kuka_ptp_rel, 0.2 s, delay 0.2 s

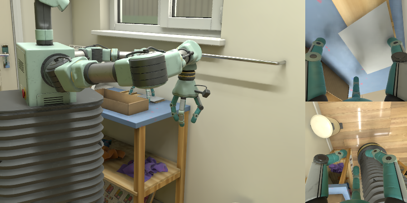R joints 115 69 -107 110 -117 114 18, 423 -392 125, -1 0 -100, -97 26 1, 52, tips 0 -35 147, 30 17 147, -29 17 147. L joints 87 36 -88 64 -127 109 14, 615 306 27, -1 0 -100, 93 37 -1, 142, tips 0 87 144, 75 -43 145, -74 -43 144. Torso joints 260. Base. Camera -206 -1296 483, 47 85 -26, 88 -48 2

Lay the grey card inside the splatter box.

R: GRIP(52.3)
L: PTP_REL {A1 0.38, A2 -2.76, A3 -0.63, A4 -7.32, A5 0.60, A6 -0.39, A7 -4.36}
L: GRIP(141.5)
L: SET_thumb({thumb_x 0.0, thumb_y 1.7, thumb_z -0.2})
